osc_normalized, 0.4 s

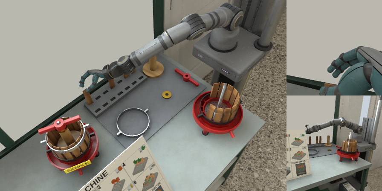R 751 -234 143, 83 0 -56, 0 -100 0, 27, tips 12 19 105, 20 59 105, 5 59 105. Base. Camera 1014 494 1024, -37 -46 -80, -73 69 -6

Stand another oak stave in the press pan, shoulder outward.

[0.007, 0.002, -0.134, 0.000, 0.000, 0.000, 0.59, -0.001, 0.039, 0.000, 0.000, -0.025, 0.000, 0.000, -0.031, 0.000, 0.000, 0.000, 0.000]
